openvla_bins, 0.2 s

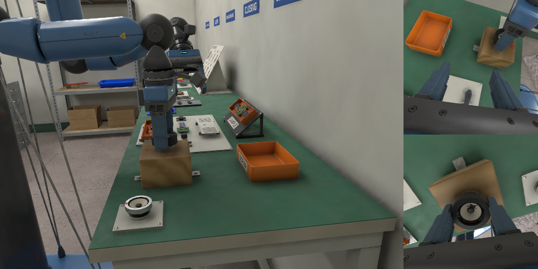R -84 8 661, 4 95 31, -9 32 -94, 56. L -33 -124 795, 18 87 -45, -98 11 -19, 67. Camera 305, -4 -95 -31

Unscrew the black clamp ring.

128 128 128 129 139 132 194 128 128 128 128 128 128 182
